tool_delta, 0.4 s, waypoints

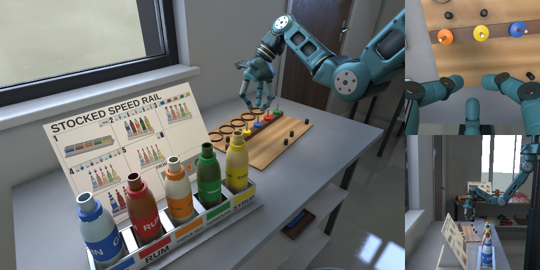R 166 326 711, 0 100 -1, 99 1 16, 26, tips 0 -21 152, 19 11 153, -19 11 152. Base. Camera 503, -3 52 85, 100 6 0

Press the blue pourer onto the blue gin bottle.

R581541548500501515500t500500500i500500500m500500500 B500500500
